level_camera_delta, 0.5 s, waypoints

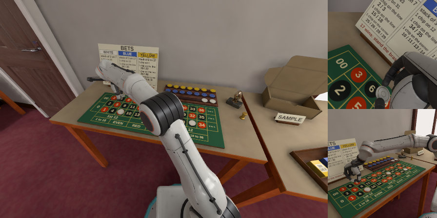R -301 513 676, 0 100 0, -5 0 100, 19, tips 24 38 154, 25 93 157, 9 63 93, -14 60 83, -30 58 76. Base. Camera 565, 0 69 73, 100 0 0

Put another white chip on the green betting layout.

R420526499501500501485t500503499i501496499m500500500r499500500l501500500 B500500500
